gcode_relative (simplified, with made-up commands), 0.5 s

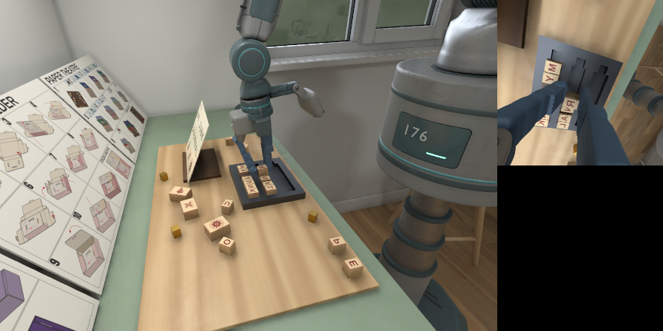R 447 -213 53, -12 4 -99, -94 31 13, 23. Base. Camera 768 242 381, -44 -74 -51, -84 53 -4

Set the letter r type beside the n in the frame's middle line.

G91 G1 X4.6 Y3.8 Z-8.0 A-0.6 B-1.7 C-0.1 S13.7
